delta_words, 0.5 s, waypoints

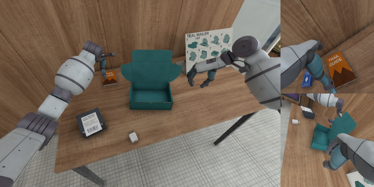R 311 476 504, 0 100 1, -93 -1 36, 31, tips 21 32 153, 29 83 154, 6 84 155. L -261 567 743, -1 100 0, 26 1 -97, 119, tips 22 38 135, 30 -154 136, 6 -155 137. Base. Head 2 48. Camera 1450, 0 74 67, 100 0 0

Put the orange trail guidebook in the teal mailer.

R right 0 close 1t500500500 L right 28 down 51 away 8t500500499i500500499m500500500 B500500500
